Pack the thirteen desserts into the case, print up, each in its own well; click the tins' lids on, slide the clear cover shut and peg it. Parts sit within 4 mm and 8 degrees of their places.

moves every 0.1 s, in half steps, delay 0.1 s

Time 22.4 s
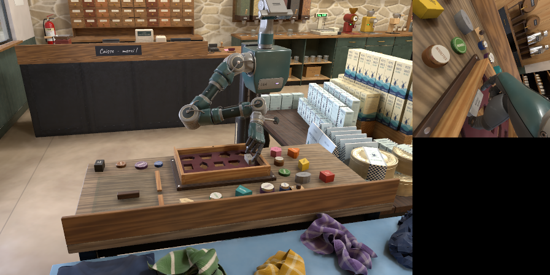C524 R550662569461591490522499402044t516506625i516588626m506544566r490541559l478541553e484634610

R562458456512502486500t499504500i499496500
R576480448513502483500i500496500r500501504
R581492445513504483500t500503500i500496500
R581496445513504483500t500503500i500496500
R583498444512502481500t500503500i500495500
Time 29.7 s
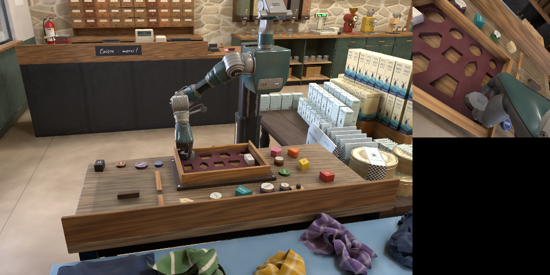C524 R481664574497598518523518404019t515523624i514570625m507545563r490542556l478542551e469632667

R503506501
hold
hold
R503500501t500519495i503481495r500501500
R503502501t500507499i501493499
R502502499t500499500i500501500r500499500
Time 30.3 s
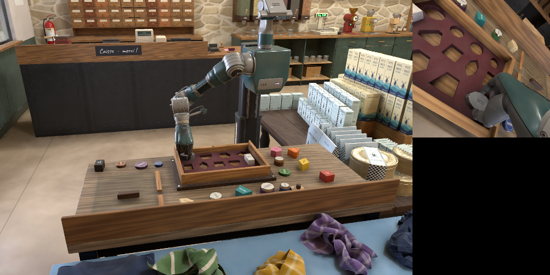C524 R481666574497598518523518404019t515523624i514570625m507545563r490542556l478542551e470633667

Rt501499500i500501500r500499500
Rt501499500i500502500
R502498499t500499500i500503500
R502482499t500498500i500504500
R501464495
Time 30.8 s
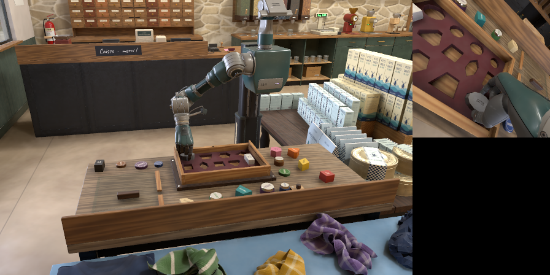C524 R481666573497598518523518404023t515520624i514572625m507545563r490541556l478542551e470633667

R504444475497508499500t500498500i500501500m500500501r500500501l500500501
R504438449495516499500t500497500i500502500m500499505r500498503l500498504
R507454421495522499500t500498500m500499506r500499506l500499503
R505480404496524500500m500500506l501498505
R508494395494526501500m500500506r500500503l501500503
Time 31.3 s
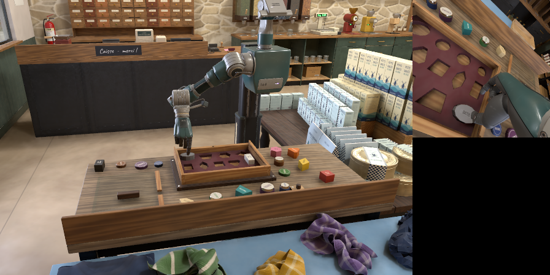C524 R481654564500599515514515402028t515517624i514576625m507544567r490540559l478540554e465630656

R507498394492526502500i501500500m500500505r500500502l500500503
R508498395491524501500m500499504r500500502l500500502
R508498395491524501500r500500502
R508500395491524501500r500500502
R508500395492526502500r500500502l501500501
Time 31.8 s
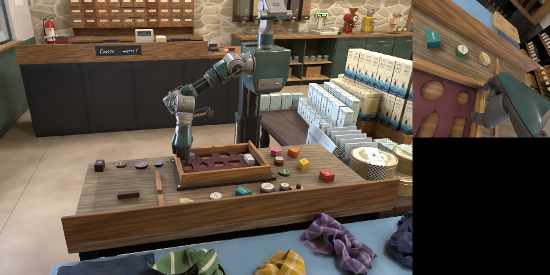C524 R483653535502599510491510401028t515517624i515577625m507543574r490540564l478540558e463623633

R508500395492526502500
R509500394492524502500
R510500396492524502500l500499501
R513500397490524503500
R512504400490522503500
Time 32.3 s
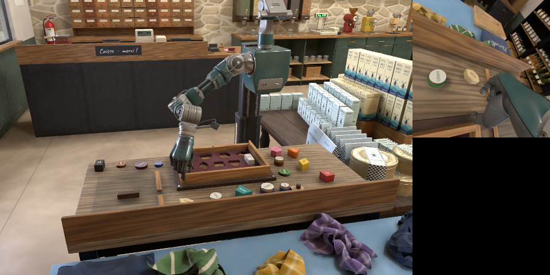C524 R483653507503600505469505405028t515517624i515577625m507543574r490540566l479540559e474622608

R512510407493520504500
R509518434495516503500
R508524463497510502500
R506518487497504502500
R505506497
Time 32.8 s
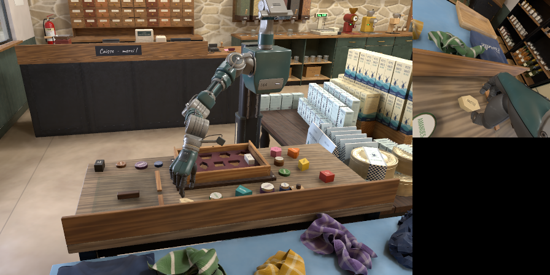C524 R485657486501600500454501411028t515517624i515577625m507543574r490540566l478539560e490622591

hold
hold
hold
hold
R500498504
R501498506
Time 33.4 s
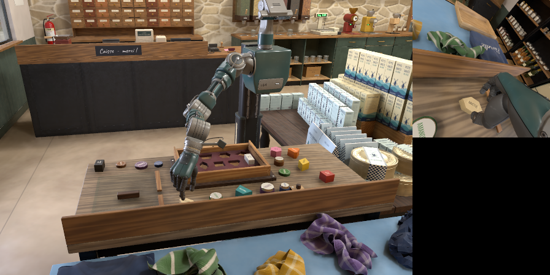C524 R485658486501600499453499412028t515517624i515577625m507543574r490540566l478539560e491622591

hold
hold
hold
R501514502
R501530502498502501500t501503500i500498500
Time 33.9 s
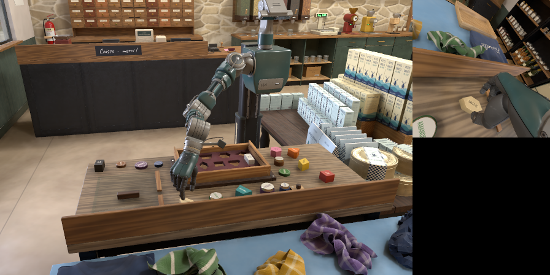C524 R485658486501600499453499411028t515517624i515577625m507543574r490540566l478539560e491622591

R501540502t501508500i500492500
R499536503t500512500i500489500
R500522504t500511500i500489500
Rt500505499i500495499
Rt501513496i502487496m500500497r500500498l501501498
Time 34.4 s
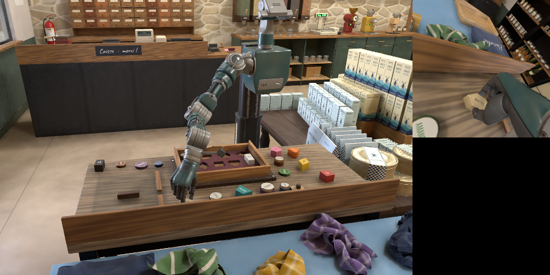C524 R485666486500600498453499412015t515525625i515569626m507543574r490540566l478539560e492625592

Rt502522492i503478492r500500497
Rt502523492i503477492m500500497l501500497
R502498503t503524492i504476492m500500497r500500497l501500497
Rt502524493m500500497r500500497
Rm500500497l500500498
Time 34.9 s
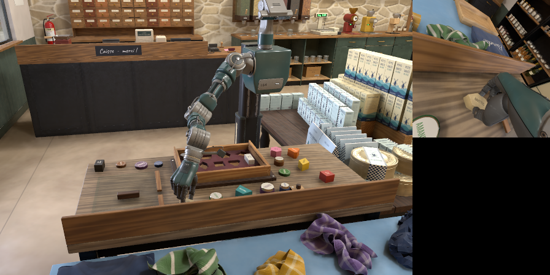C524 R485666486500600498453499412013t516527624i515567625m507543570r490540562l479539556e492625592

R501496502m500500497r500500497l500500498
R501482502
R502462503m500500497r500501497l500501498
R503436510500504500500
R504420523500510500500
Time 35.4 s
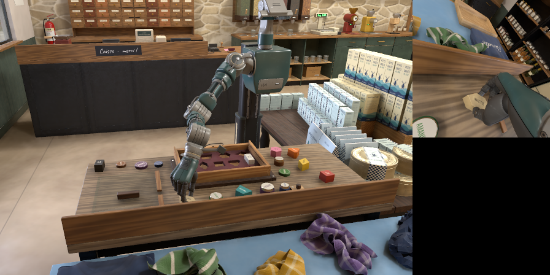C524 R485661486500600498452499412013t515527624i517567625m507543565r490540558l479540553e492624592

R511426549500520500500t503524492m500501498r500501498l500501498
R516448577500528500500
R520474595500532500500
R519490603502534499500m500501499r499502499
R520498604503534501500e473518549
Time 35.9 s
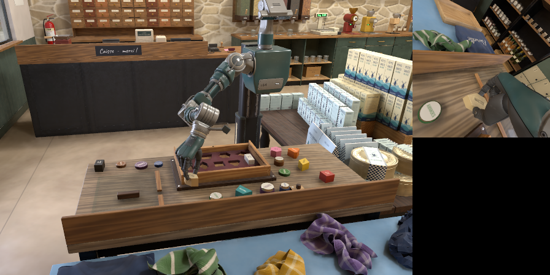C524 R488648503500600497435498424014t515527624i517567625m507544563r490541556l478541551e485625599

R520500604503534501500
R520500604502532499500
R521500602502532499500
R518500589502528499500
R517500576503524501500
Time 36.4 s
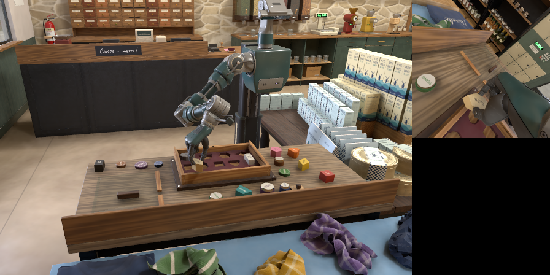C524 R493648529500600497416499446014t515527624i517567625m507545563r490543556l478541551e479631612

R517500567502522499500e458466520
R516500574502526499500t504524492e411394515
R515502591502530499500e402356512
R512520595503532501500e434386511
R514542582502530499500e468436509
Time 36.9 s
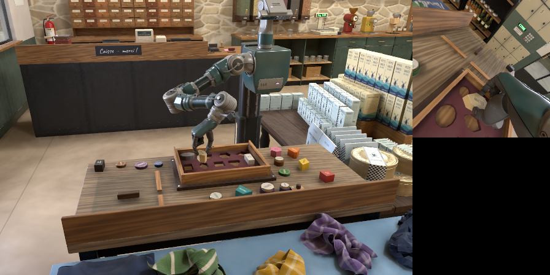C524 R497649549500600497406499467014t516527624i517567625m507545563r490543556l478541551e466616617

R511550554503522498500e485468506
R506544526e493488504
R502526508
hold
R502500503500500500500
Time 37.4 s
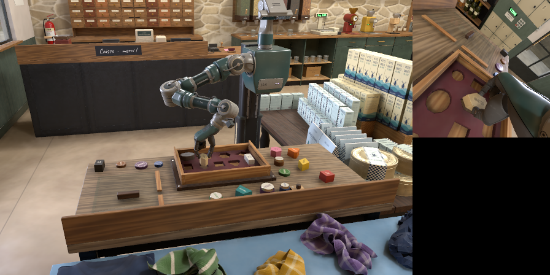C524 R499659558500600499402500479014t516527624i517567625m507545563r490543556l478541551e462608618

hold
hold
R502506503502502499500
R501516506503504498500
R501524506503502498500
R502524503
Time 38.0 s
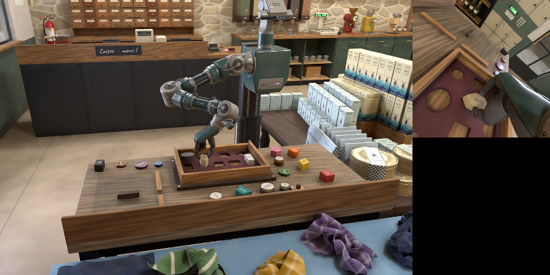C524 R499661558501600500402501480014t516527624i517567625m507545563r490543556l478541551e462609618

R501516502
R501506502
hold
hold
R501500502t502515496i501485496
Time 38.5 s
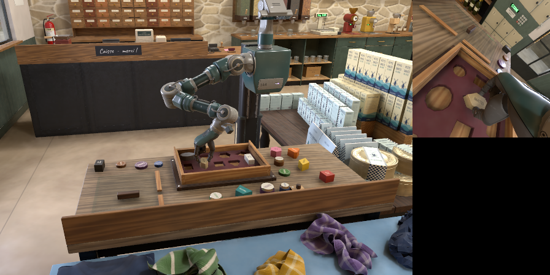C524 R499664559502600501402502480014t516527624i517567625m507545563r490543556l478541551e462610619

R503502501t500503500i500497500
Rt500499500i500501500
R502500503t500499500i501501500
Rt500498500i501502500
R501496502t500498500i500502500
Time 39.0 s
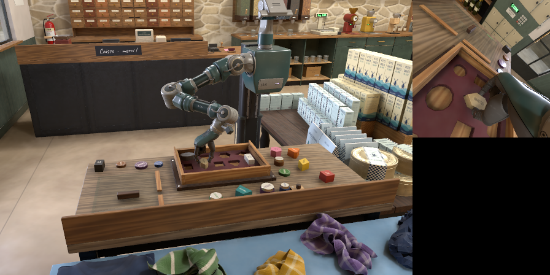C524 R499665559502600501402502480018t516525624i517570625m507545563r490543556l478541551e462611619

R502482499t500496500i500504500
R503466493i500502500m500500501r500500501l500500501
R508450474498498501500t499497500i499501500m500499505r500498504l500499503e504484479
R512446449498494501500t499497500i499501500m500498507r500499504l501497504e515490463
R517462423498492501500t499492500i499507500m500498508r500498507l501498505e530510452
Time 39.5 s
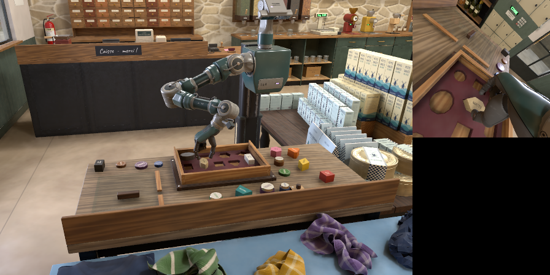C524 R500657555501600500402501479023t516520624i516573626m507544565r490542558l478541553e463609617

R520484409500492500500t499488500i499513500m499500506l501499503e543526444
R522496403498492501500m499500504r500500504e550528443
R521498402498490501500m500501503r500500502l500500502
R521498402497490502500r500500502
R521500402497492502500m500500501
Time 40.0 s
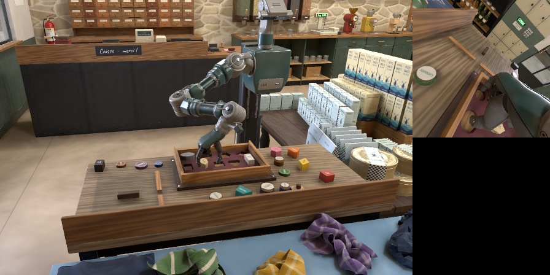C524 R505654530501600501404501471041t515509624i515586626m506544574r490541564l478539557e474614602

R521500402497492502500l501500502
R521502402497490502500r500500501
R518506405497490502500
R517512415497492502500
R514520441
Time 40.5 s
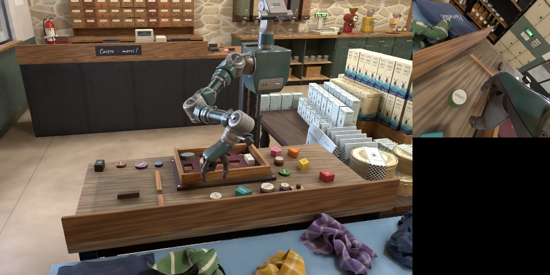C524 R509654503500600500407499464041t515508624i515586626m506543574r490540566l479539560e491616587

R507526468
R501518490498498501500
hold
R501500502
Re499492498
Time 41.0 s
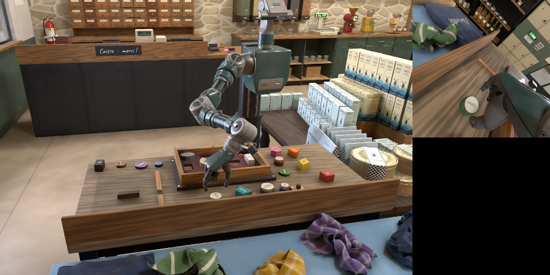C524 R511658497499600499407499462041t515508624i515586626m506543574r490540566l479539560e498616583

hold
hold
R500508504
R499522503
R501536502
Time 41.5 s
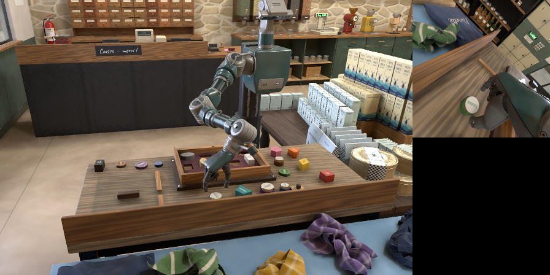C524 R510660497499600499407499462041t515508624i515586626m506543574r490540566l479539560e498616583

R501542502t500502500i500498500
R502538503498500501500t500508500i500492500
R502528503t500511500i500489500
R502514503t500511500i500489500
Rt500502500i500497500
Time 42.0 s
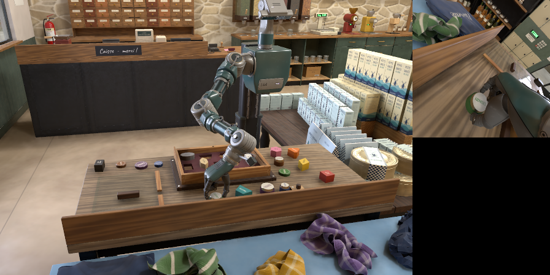C524 R511669496499600498407498462030t515515625i515578626m506543574r490540566l479539560e500619584

Rt501508499i501491499m500500498r500500498l500501498
Rt501516497i502483497m500500497r500500497l500500497
Rt501519496i502481496m500500497l501500497
Rt501521496i502478495m500500497r500500497l501500497
Rm500500497r500500497
Rm500500497l500500498
R502496503m500500497r500500497l500500498
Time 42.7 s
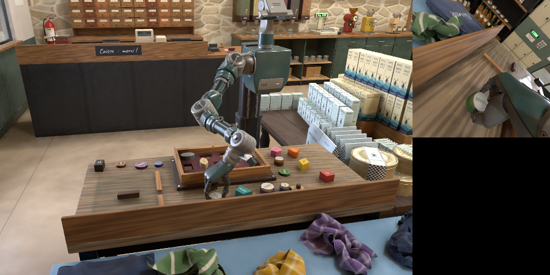C524 R511669496499600498407498462027t515517624i515576625m506543570r490540562l479539555e500619584

R501482502
R501462502m500500497r500501497l500501498
R501432502
R502414508m500500497r500501498l500501498
R500414531
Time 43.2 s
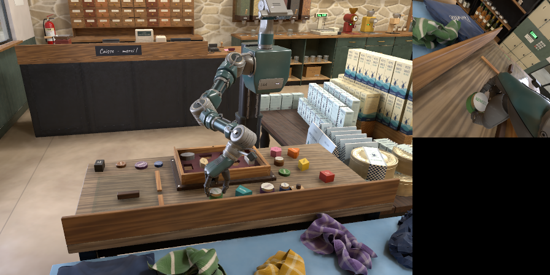C524 R511662496499600498407498462027t515517624i514576625m506544565r490541558l479540553e499617583

R500432558m500501498r500501498l500501499
R499462584e441494538
R499486600e435500548
R498500610502500499500r499501499e436500552
R500502609
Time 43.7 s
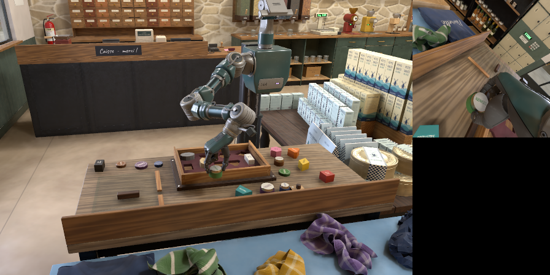C524 R510648512498600497407497462028t515517624i514576625m506544563r490542556l478541551e486614590

R499502608
R499508603e445478549
R499536580e457482542
R500562551e476500530
R503566524e492512518
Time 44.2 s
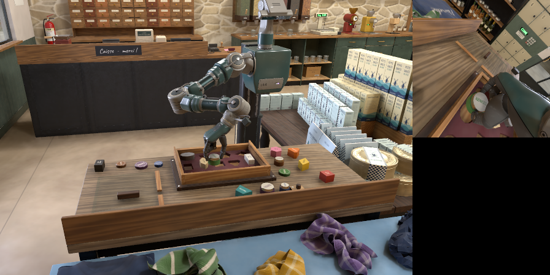C524 R509651538499600497407498462028t515517624i514576625m506544563r489543556l478541551e472612603

R502548508
R501524502
hold
hold
R502498503
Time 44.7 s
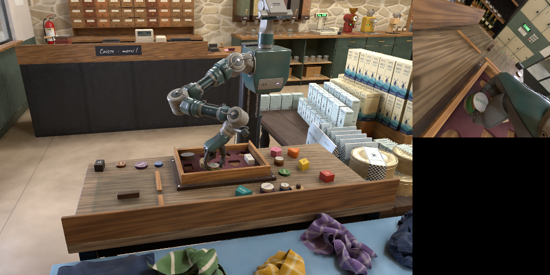C524 R509662540499600498407499462028t515517624i514576625m506544563r489543556l478541551e471614606

R502500503
R502508503499500498500
R502516503498500497500
R499520503
R499518503
R501512502
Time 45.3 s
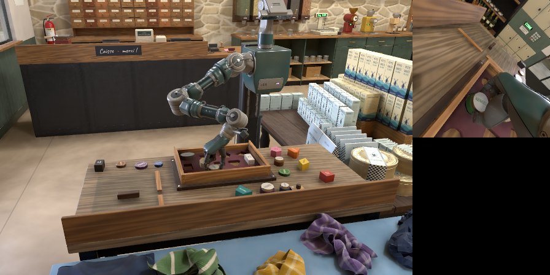C524 R509665540501600498407500462028t515517624i514576625m506544563r489543556l478541551e471615607

hold
hold
hold
R502500503t500511498i501489498
R502502503t500501500i500499500
Rt500499500i500501500
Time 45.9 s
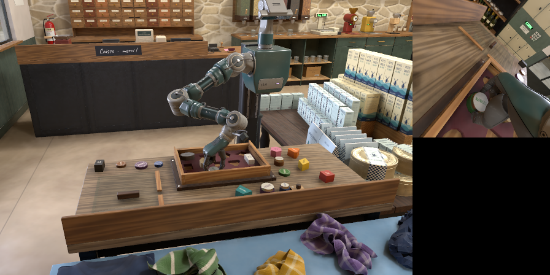C524 R509667540501600498407500462028t514517624i514576625m506544563r489543556l478541551e471615607

R501500502t500498500i500502500
Rt500498500i500502500
R501496502t500498500i500502500
R504478502t500496500i500505500m500499504r500500503l500500502
R509458499499498498500i501504500m500500506r500499504l500499503
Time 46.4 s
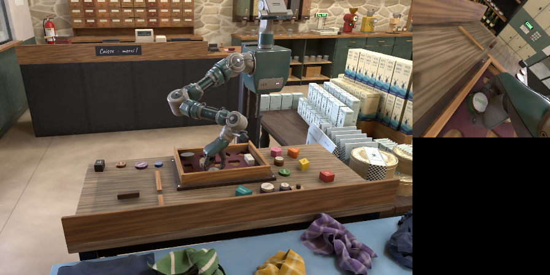C524 R509667540501600498407500462033t514514624i514579625m506544563r489543556l478541551e471615607

R528440488495490499500m500501507r500498507l501498506
R549436478491480496500t501498500i501502500m500500506
R576454464490474494500t501494500i500506500m500499505r500500504l500500503
R592480455490472494500m500499504r500500502l500500502
R600496450487472494500r500500502e552524458
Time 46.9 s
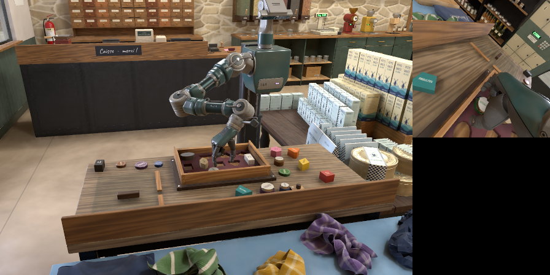C524 R522654534505600492414500449042t515508624i515586625m506543573r490541564l478540557e474615602

R599498448487472494500
R599498451489472493500r500500502l501500501
R599502451489472490500
R597506452489472490500
R589512454490474492500
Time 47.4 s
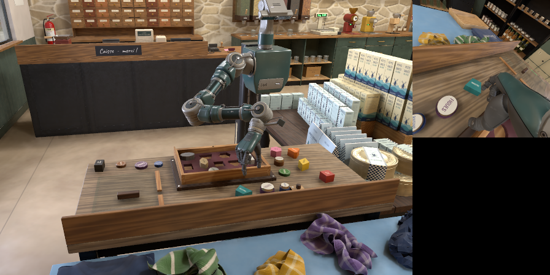C524 R548654520514598485430499429046t515505624i515589625m506544574r490541566l479539559e489621592

R565520468491482493500
R538526482494490494500
R516520495496494498500
R503508501
hold
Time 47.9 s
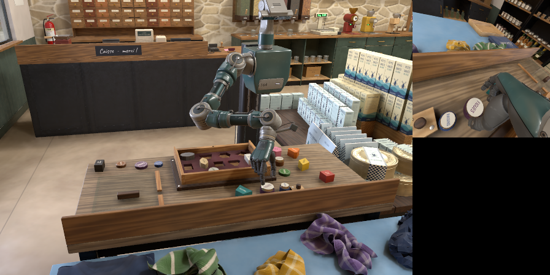C524 R560658513520596482439498421046t515505624i515589625m506544574r490541566l479539559e498625589

hold
R500510504e497498502
R500522504e498500504
R500536504502502499500
R500542504t500503500i500497500
